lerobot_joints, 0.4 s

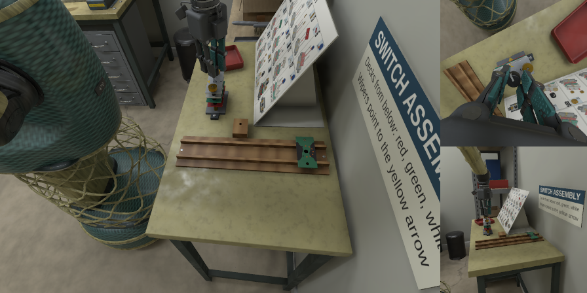R joints 148 19 48 121 -44 -58 109, 551 6 138, 0 0 -100, 68 73 0, 25. Torso joints 427. Camera 643 -550 521, -11 59 -80, 99 7 -8
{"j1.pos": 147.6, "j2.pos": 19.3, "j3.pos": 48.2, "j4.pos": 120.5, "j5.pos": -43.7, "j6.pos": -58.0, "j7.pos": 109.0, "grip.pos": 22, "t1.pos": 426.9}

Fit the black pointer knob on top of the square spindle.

{"j1.pos": 147.3, "j2.pos": 19.2, "j3.pos": 48.0, "j4.pos": 120.8, "j5.pos": -44.1, "j6.pos": -57.5, "j7.pos": 108.8, "grip.pos": 0, "t1.pos": 426.8}
